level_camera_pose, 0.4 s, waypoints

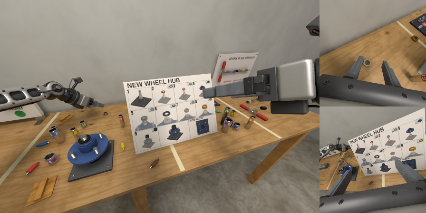R 153 109 227, -54 48 69, 84 25 48, 110. L -353 318 524, 37 68 63, 86 0 -51, 48. Base. Camera 1272, 0 54 84, 100 0 0
R538527307446548569584525548110 L412580381537568563586500449048 B500500500

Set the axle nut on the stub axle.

L411582384537568564587500450048
